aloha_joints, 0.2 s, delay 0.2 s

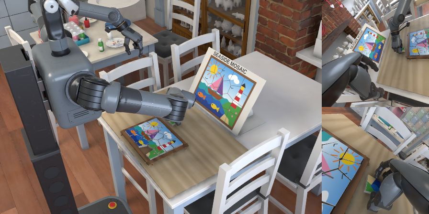R joints 63 30 -89 79 98 -32 -40, 527 53 750, 0 2 -100, 4 100 2, 21, tips 17 19 108, 26 71 110, 6 44 75, -13 40 67. L joints 80 114 -91 125 119 -39 -30, 475 352 1018, 0 0 -100, -71 70 0, 30, tips 16 -15 124, 26 -78 125, 6 -44 75, -13 -40 66. Torso joints 681. Base. Camera -150 -1223 1903, 35 73 -59, 88 -47 -6
[1.404, 1.989, -1.590, 2.188, 2.077, -0.684, -0.528, 0.31, 0.016, -0.015, 0.124, 0.026, -0.078, 0.125, 0.006, -0.044, 0.075, -0.013, -0.040, 0.066, 1.096, 0.520, -1.545, 1.379, 1.714, -0.550, -0.704, 0.22, 0.017, 0.019, 0.108, 0.026, 0.071, 0.110, 0.006, 0.044, 0.075, -0.013, 0.040, 0.067, 0.681, 0.000, 0.000, 0.000]

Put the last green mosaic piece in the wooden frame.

[1.404, 1.990, -1.590, 2.189, 2.077, -0.684, -0.528, 0.31, 0.016, -0.015, 0.124, 0.026, -0.078, 0.125, 0.006, -0.044, 0.075, -0.013, -0.040, 0.066, 1.109, 0.556, -1.533, 1.433, 1.721, -0.580, -0.717, 0.07, 0.018, 0.027, 0.106, 0.026, 0.064, 0.107, 0.006, 0.044, 0.070, -0.013, 0.040, 0.062, 0.681, 0.000, 0.000, 0.000]
